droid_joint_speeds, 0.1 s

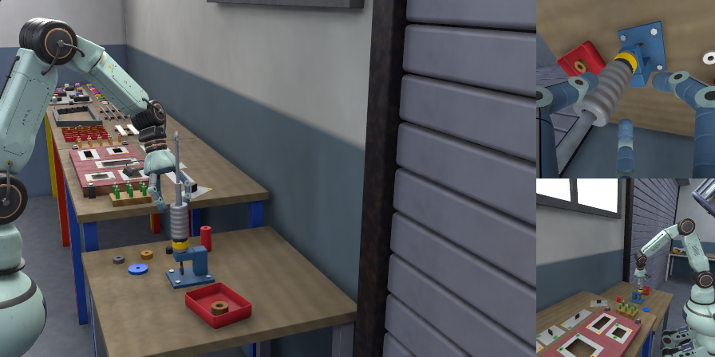R joints -11 10 114 -33 55 2, 396 -31 207, 0 -42 -91, 87 44 -21, 63, tips 0 -40 147, 34 19 146, -35 20 147. Torso joints 166. Base. Camera -319 -1431 753, 57 77 -29, 80 -60 0

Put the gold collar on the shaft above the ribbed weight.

[-0.29, 0.11, -0.02, 0.22, -0.11, 0.17, 0.65, 0.000, 0.000, 0.000, 0.000, 0.000, 0.000, 0.000, 0.000, 0.000, 0.000, 0.000, 0.000, 0.00]
